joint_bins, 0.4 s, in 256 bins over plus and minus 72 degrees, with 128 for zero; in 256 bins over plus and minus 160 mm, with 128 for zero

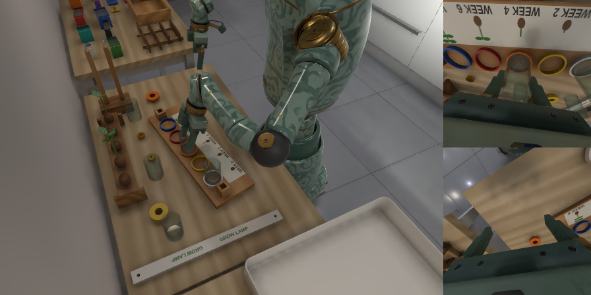R joints 104 42 -105 129 104 -92 112, 402 -143 141, 14 2 -99, -8 100 1, 110. L joints 63 52 -71 122 81 -110 118, 468 239 81, 32 11 -94, -30 95 1, 51. Torso joints 279. Base. Camera 422 918 821, -7 -65 -76, -99 12 -1

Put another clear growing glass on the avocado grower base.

128 128 128 128 128 128 128 255 127 128 128 127 127 129 127 145 128 128 128 128
